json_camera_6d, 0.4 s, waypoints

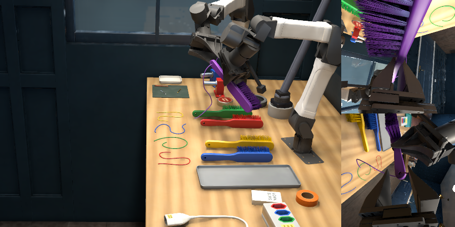R 167 -186 1771, 3 76 -65, 27 -63 -73, 42. L 194 -104 1715, -43 40 81, -80 23 -55, 12. Camera 812, 4 -91 -40
{"right": {"position": [0.167, -0.186, 1.771], "rotation": [0.961, 0.156, 0.227, 0.274, -0.627, -0.729], "gripper": 0.042}, "left": {"position": [0.194, -0.104, 1.715], "rotation": [0.408, 0.885, -0.225, -0.805, 0.232, -0.547], "gripper": 0.012}}

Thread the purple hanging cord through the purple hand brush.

{"right": {"position": [0.172, -0.184, 1.766], "rotation": [0.962, 0.157, 0.224, 0.272, -0.625, -0.732], "gripper": 0.000}, "left": {"position": [0.195, -0.104, 1.715], "rotation": [0.408, 0.885, -0.225, -0.805, 0.232, -0.547], "gripper": 0.002}}
